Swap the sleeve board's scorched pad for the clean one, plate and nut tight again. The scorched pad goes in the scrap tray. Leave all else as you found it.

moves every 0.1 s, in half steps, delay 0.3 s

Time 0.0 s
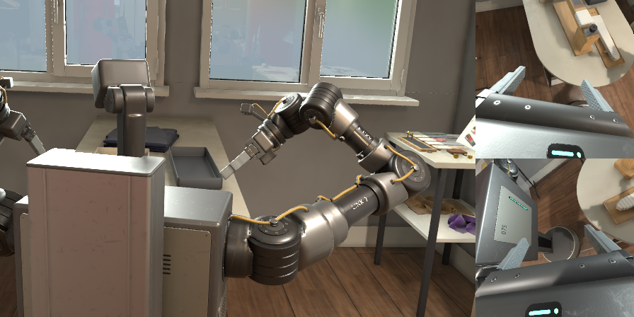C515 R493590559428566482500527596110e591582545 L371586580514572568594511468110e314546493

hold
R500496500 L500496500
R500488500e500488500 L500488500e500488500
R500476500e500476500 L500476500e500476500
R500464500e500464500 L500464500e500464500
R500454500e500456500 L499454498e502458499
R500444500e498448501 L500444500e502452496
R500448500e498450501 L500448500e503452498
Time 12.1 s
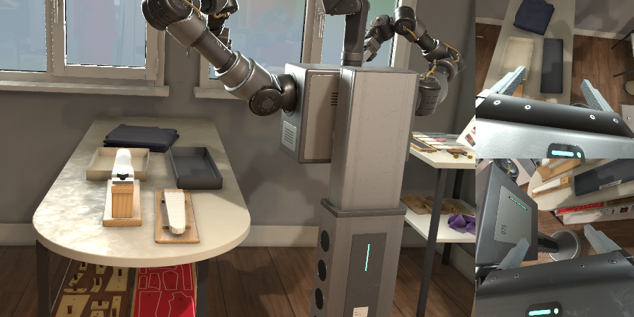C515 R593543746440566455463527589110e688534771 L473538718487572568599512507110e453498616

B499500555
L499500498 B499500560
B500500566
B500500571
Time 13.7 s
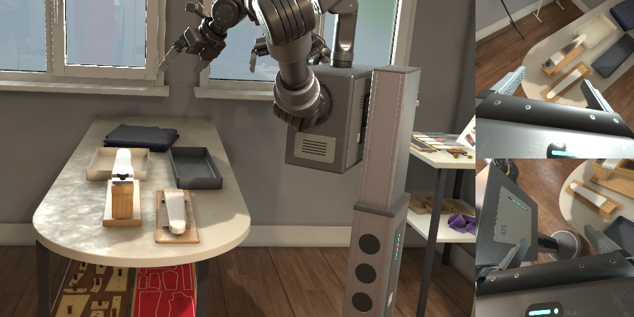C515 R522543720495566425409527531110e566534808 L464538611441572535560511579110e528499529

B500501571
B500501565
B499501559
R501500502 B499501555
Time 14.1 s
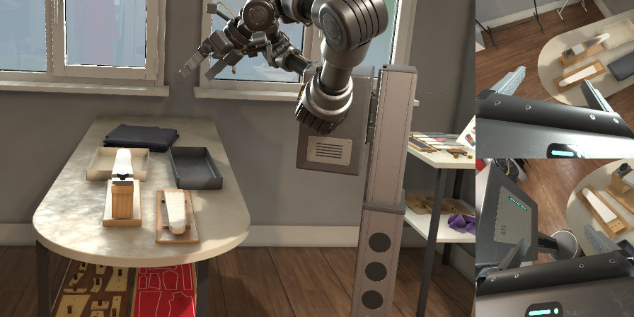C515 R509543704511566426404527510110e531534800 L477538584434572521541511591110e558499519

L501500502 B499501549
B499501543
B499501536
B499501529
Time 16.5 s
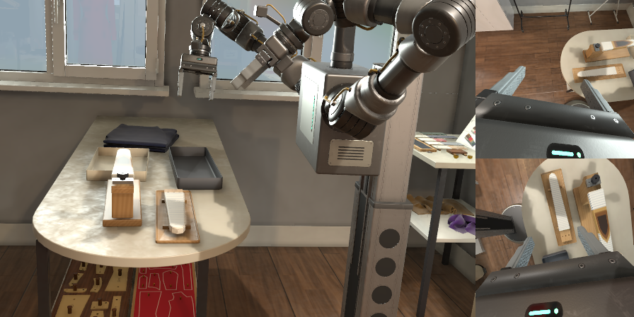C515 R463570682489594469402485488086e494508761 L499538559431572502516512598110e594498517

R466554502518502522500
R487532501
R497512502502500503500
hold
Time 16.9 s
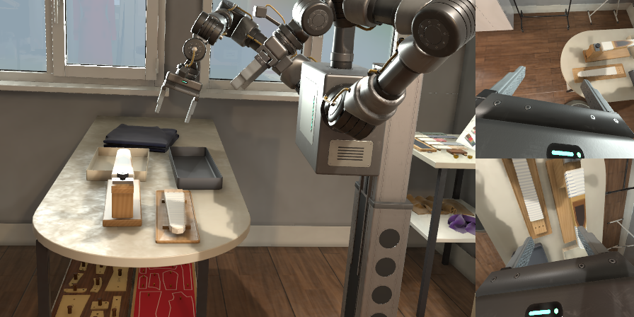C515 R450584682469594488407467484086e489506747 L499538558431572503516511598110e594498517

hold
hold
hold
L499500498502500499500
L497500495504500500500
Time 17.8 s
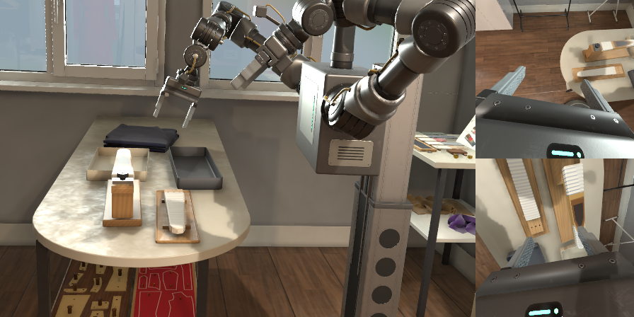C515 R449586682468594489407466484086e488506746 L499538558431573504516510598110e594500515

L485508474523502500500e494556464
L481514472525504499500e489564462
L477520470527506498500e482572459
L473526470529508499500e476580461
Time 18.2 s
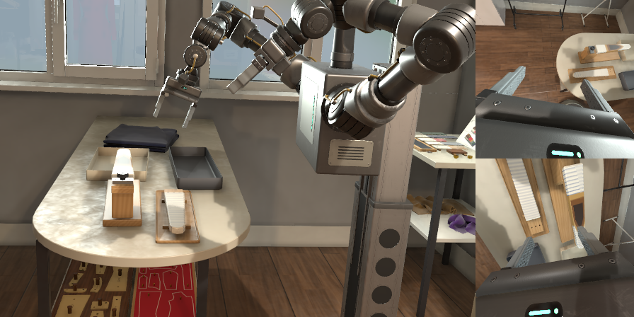C515 R449586682468594489407466484086e488506746 L497539554431572513517498599110e594509509

L467532473531510498500e469586460
L462542479534514498500e458596462
L454550486534516498500
L444556496534518498500
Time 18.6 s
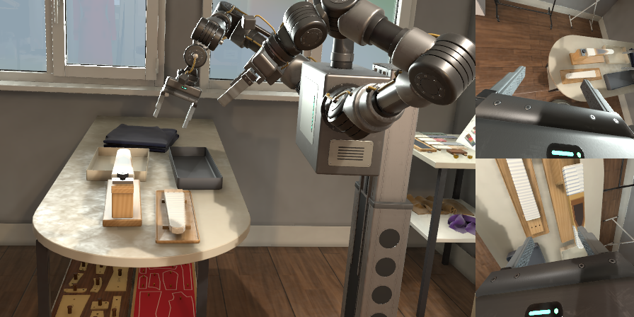C515 R449586682468594489407466484086e488507746 L492543548433568530521478595110e589525501

L438564509533522497500e422596479
L431570525532526495500e409594489
L427574542530530496500e398592498
L424578560527532495500e385584506
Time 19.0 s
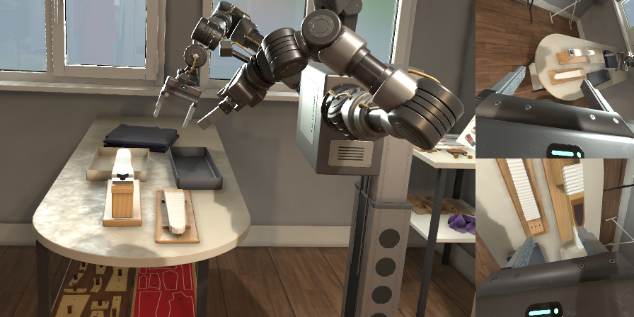C515 R449586682468594489407466484086e488506746 L482553546440559553532456584110e577545495

L420580581524536497500e374576520
L423578600520538498500e368564533
L426576617515540498500e362550546
L433574629510540497500e360534559
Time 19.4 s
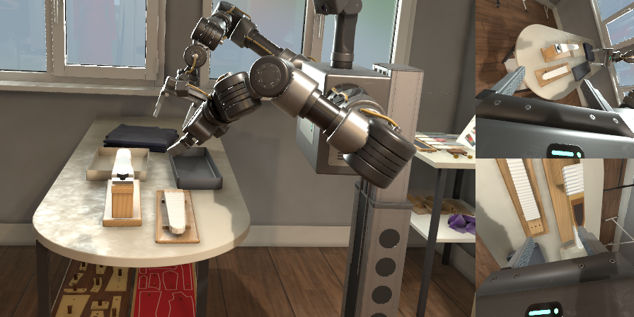C515 R449586682468594489407466484086e488506746 L468568555456548576546440565110e554562496

L440572641504542500500e358520571
L450568647498542501500e358506583
L460564648493542504500e366490592
L469560642487542506500e375474603
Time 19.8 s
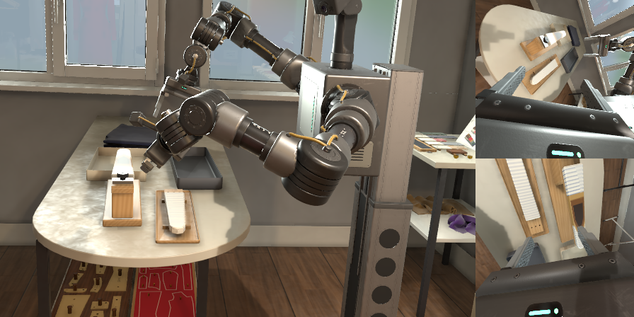C515 R449586682467594489407466484086e488506746 L453584578480540589560433543110e526570507

L477558636482542509500e383462612
L482554621478540511500e397450616
L485550607473538514500e412440621
L485544588469536519500e425432620
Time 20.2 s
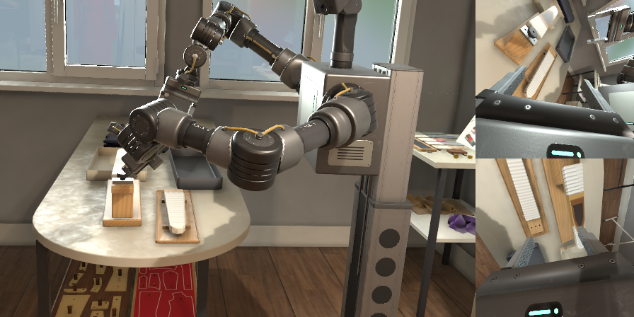C515 R449586682468594489407466484086e488506746 L446597607506545589573437526110e500566528

L482538571466536521500e436426627
L478530553465534523500e453426627
R500500500 L473520540464532526500
L469510526465530528500
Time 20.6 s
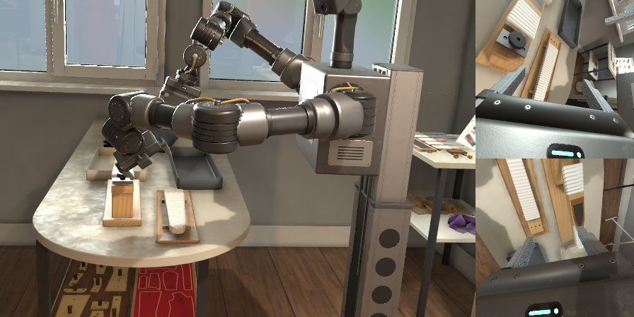C515 R449586682468594489407466484086e488507746 L442606627523561576584448516110e484553552

L466506521465532531500
L463496515466532530500
L464488510466530530500
L467480503469530530500
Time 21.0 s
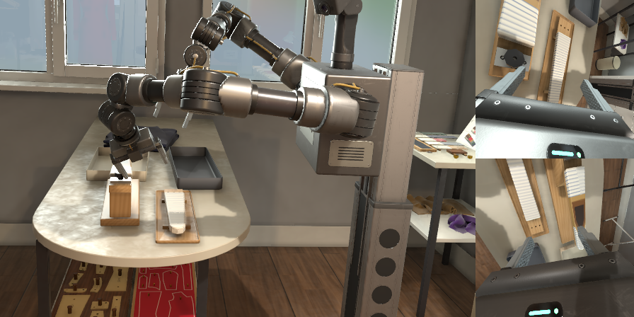C515 R449586681468594489407466484086e488507746 L437610633525581552594466507110e479540576

L469480495472528526500
L470476492472526524500
L471474494473524521500
L475474497476520519500
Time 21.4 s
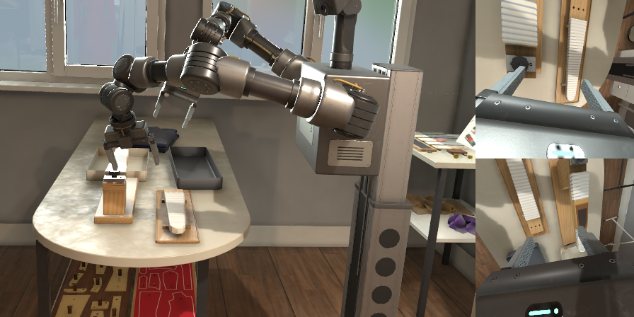C515 R449586682468594489407466484086e488507746 L431609635518594530598483494110e480532591

L480474498480516514500e513486548
L485476498484514512500e510492540
L487482498487512510500e508496533
L489486497491508508500
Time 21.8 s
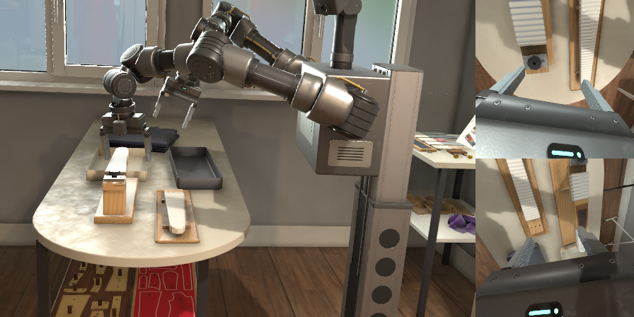C515 R449586682468594489407466484086e488507746 L425603634506599509598496479110e483525606

L495490499493504504500
L498496501497502502500
L500500500
hold
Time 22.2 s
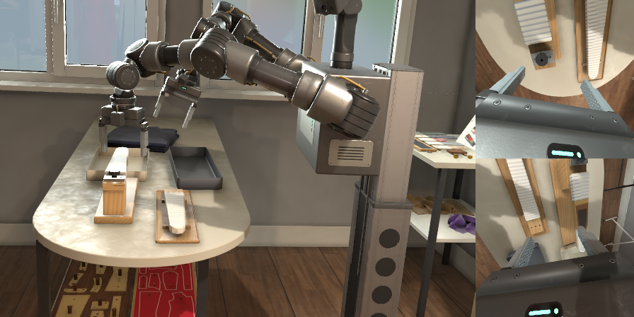C515 R449586682468594489407466484086e488506746 L422599634500600501596500472110e485525611

hold
hold
hold
L499498503500498500500
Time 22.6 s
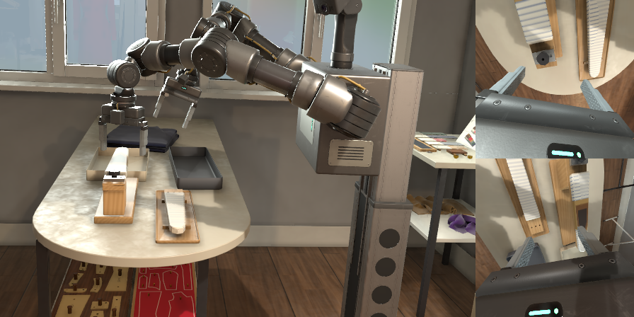C515 R449586682468594489407466484086e488507746 L422599634500600500596500471110e485525612

L497498507501494502500
L495498510502490503500
L492498514503488505500
L490498518504484507500
L486496523505478509500
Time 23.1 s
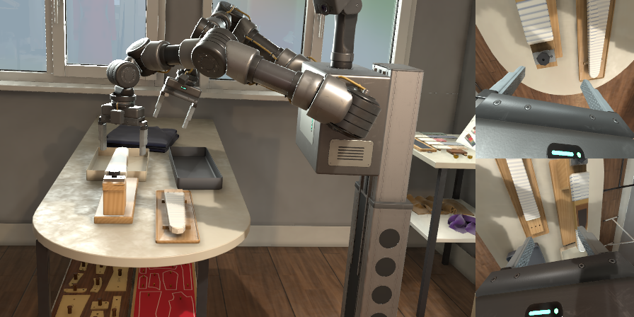C515 R449586682468594489407466484086e488507746 L422599634500600500596500473110e485525612

L483496526508474509500
L481494530511470510500
L480492533512464512500
L478490534513460511500
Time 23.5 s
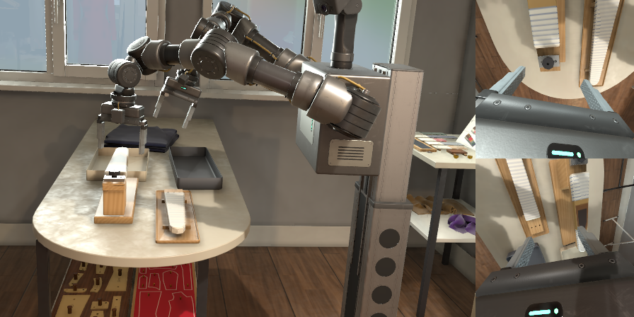C515 R449586682468594489407466484086e488506746 L419599638494600503599506486110e485526613

L477488535515456510500
L474486534518450510500
L474486534520446509500
L473484533522442510500
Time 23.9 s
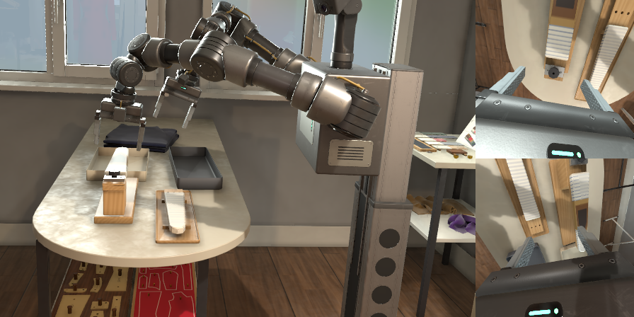C515 R449586682468594489407466484086e488506746 L415597645486599509598513512110e484528613

L472482531526436508500
L473482525528432504500
L473484521529426501500
L474484515531422500500e498516508
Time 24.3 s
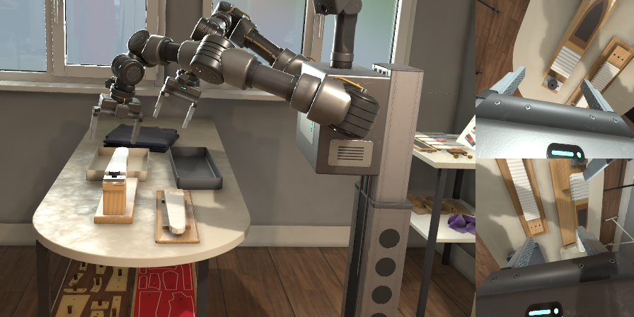C515 R449586682468594489407466484086e488506746 L410594652475596515585515550110e484530614

L476486510534420498500e496518500
L478492502536416494500
L480496494537412492500
L485502490537408487500
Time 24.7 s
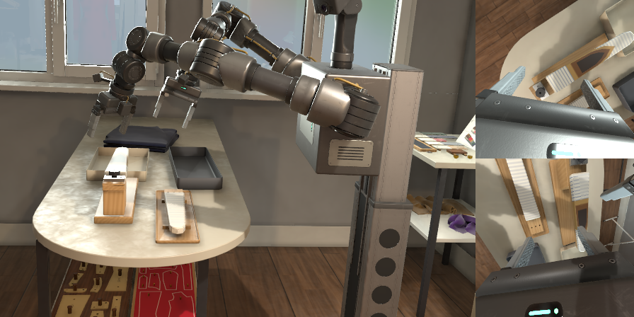C515 R449586682468594489407466484086e488507746 L405591655465592519549501587110e483533615

L488506484537406485500
L493514481536404486500
L492518475531404489500
L491520470527402491500
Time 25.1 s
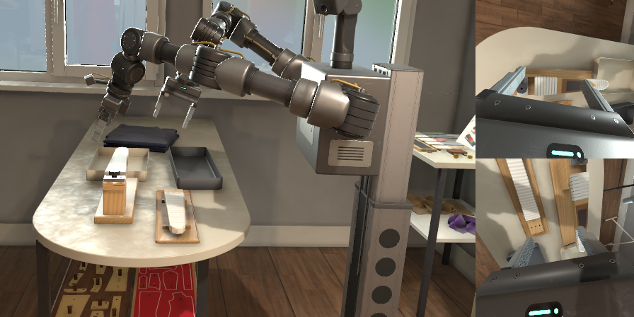C515 R449586682468594489407466484086e488507746 L401590654460590519497478598110e483535615

L493520469525402494500e500516516
L496520470522402498500e498518508
L498520466519400500500e498520508
L502522464518400503500e501518513
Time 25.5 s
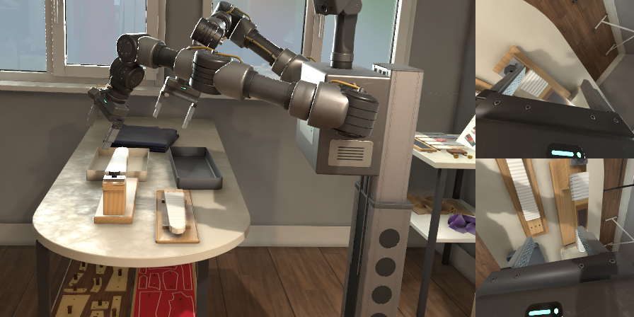C515 R449586682468594489407466484086e488507746 L400594650458590511437462568110e482538616

L509526460518400506500e502516515
L511520461515402510500e501514513
L518520461514402512500e501516509
L523520461512400516500e502518511
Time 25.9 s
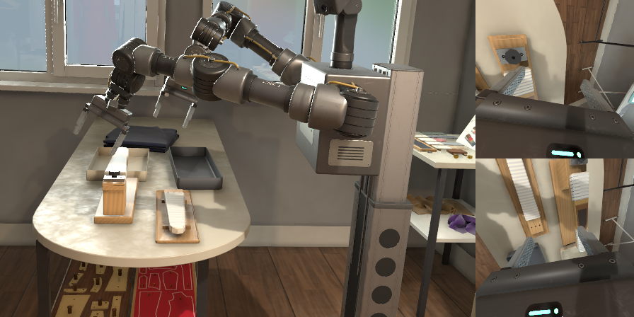C515 R449586682468594489407466484086e488507746 L399598642456589492410456498110e482542618

L520512460509396523500e503516512
L512498462510392532500e504512514
L497472467508396540500e504504514
L488454477507410538500e503500512
